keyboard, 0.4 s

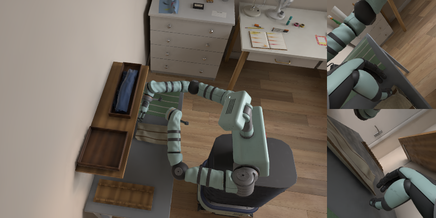R -89 1280 777, -29 87 -39, -21 -46 -86, 25, tips 13 19 105, 18 57 105, 3 57 105. L 113 1280 750, -2 99 -17, -9 -17 -98, 22, tips 13 -22 104, 18 -57 105, 4 -57 105. Base. Camera 2111, 3 83 55, 100 -4 0

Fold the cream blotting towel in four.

R> d2 r7 w2 i2 e1 x2 L> r7 w1 i1 q1
